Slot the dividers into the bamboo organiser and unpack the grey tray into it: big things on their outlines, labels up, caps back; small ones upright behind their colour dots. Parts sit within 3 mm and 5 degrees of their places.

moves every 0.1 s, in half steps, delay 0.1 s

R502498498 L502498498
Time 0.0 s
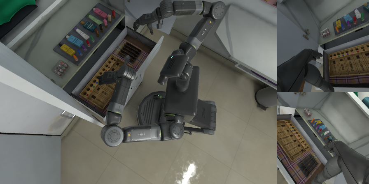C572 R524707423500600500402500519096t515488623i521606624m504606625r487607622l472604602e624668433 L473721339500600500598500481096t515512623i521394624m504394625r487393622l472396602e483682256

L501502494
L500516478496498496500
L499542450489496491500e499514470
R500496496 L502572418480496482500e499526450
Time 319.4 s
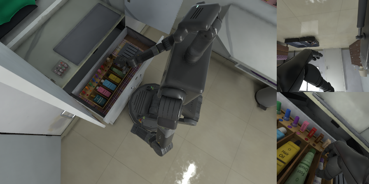C572 R478800408483598508413481545032t515515624i515579625m506544574r490540566l479539559e576735425 L570799255594466493475420555096t515512623i521394624m504394625r487393622l472396602e552731243

R512502517500488500500
R507502511500494500500
R502500504500498500500
hold
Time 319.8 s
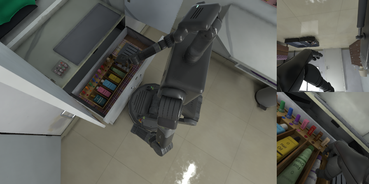C572 R479801410482598507410481540032t515515624i515579625m506544574r490540566l479539559e578734429 L570799255594466493475420555096t515512623i521394624m504394625r487393622l472396602e552731243

hold
R498502500498504502500
R498506498496506504500
R500510496495508506500
R498510496495508506500
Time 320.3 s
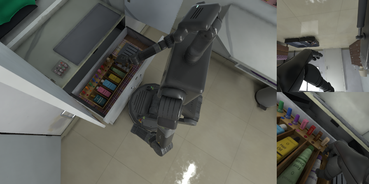C572 R479801410480598506412480543032t515515624i515579625m506544574r490540566l479539559e579735427 L570799255594466493475420555096t515512623i521394624m504394625r487393622l472396602e552731243

R498508496495508506500
R500508498495508506500
R500510498
R500510498498504502500
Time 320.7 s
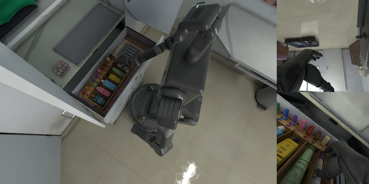C572 R479803409477597504415478548032t515515624i515579625m506544574r490540566l479539559e580736424 L570799255594466493475420555096t515512623i521394624m504394625r487393622l472396602e552731243

R498510500
R498510500
R498506504500502502500
R499504506500504500500
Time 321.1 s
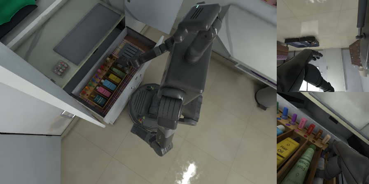C572 R479805408476597504416478549032t515515624i515579625m506544574r490540566l479539559e580736422 L570799255594466493475420555096t515512623i521394624m504394625r487393622l472396602e552731243

R499504508500506500500
R499504510500506500500t500500501
R499504510500506500500
R499504510500506500500
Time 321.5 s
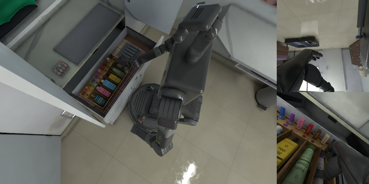C572 R479805409476597504418477553033t516513624i515579625m506544574r490540566l479539559e580737421 L571799255594466493475420555096t515512623i521394624m504394625r487393622l472396602e552731243

R499506510502506500500t499502500
R501506512502506500500e498500500
R501506512502506500500t498503500
R499506512502506500500t497504500
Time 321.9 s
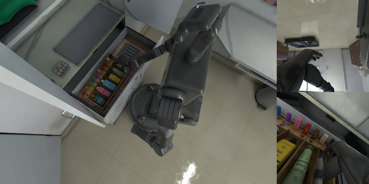C572 R479805410476597505421478557034t517512625i515579625m506544574r490540566l479539559e579737421 L571799255594466493475420555096t515512623i521394624m504394625r487393622l472396602e552731243

R499506512502506500500
R501506512502506500500t497505499
Rt497505499
hold
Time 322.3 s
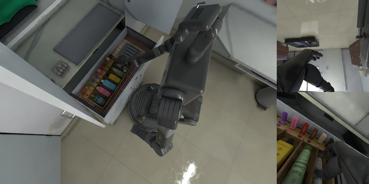C572 R479805412477597506423478560033t516513624i515579625m506544574r490540566l479539559e579737420 L570799255594466493475420555096t515512623i521394624m504394625r487393622l472396602e552731243

Rt497504500
hold
Rt499502500
hold
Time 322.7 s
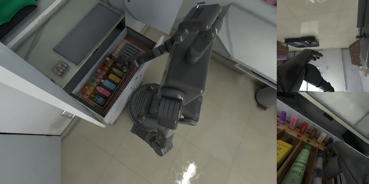C572 R479805412477597506423478560030t514517624i515579625m506544574r490540566l479539559e579737420 L570799255594466493475420555096t515512623i521394624m504394625r487393622l472396602e552731243

Rt500500501
R500506504
Rt500498500
Rt500497500
